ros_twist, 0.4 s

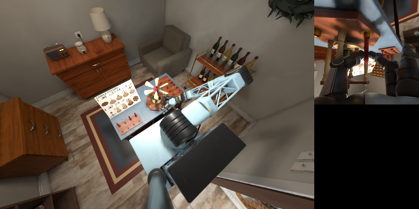R 445 -225 102, 50 59 -64, -75 66 2, 7, tips 0 -17 175, 30 106 171, 0 13 178, -30 94 176. Camera -6 166 1149, 40 -28 -87, -57 -82 0

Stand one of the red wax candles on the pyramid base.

twist: {linear: {x: 0.000, y: 0.000, z: 0.000}, angular: {x: 0.00, y: 0.00, z: 0.00}}
gripper: {position: 0.010}
thumb: {thumb_x: 0.000, thumb_y: -0.040, thumb_z: 0.016}
index: {index_x: 0.000, index_y: -0.006, index_z: 0.002}
middle: {middle_x: 0.000, middle_y: 0.065, middle_z: 0.033}
ring: {ring_x: 0.000, ring_y: 0.000, ring_z: 0.000}
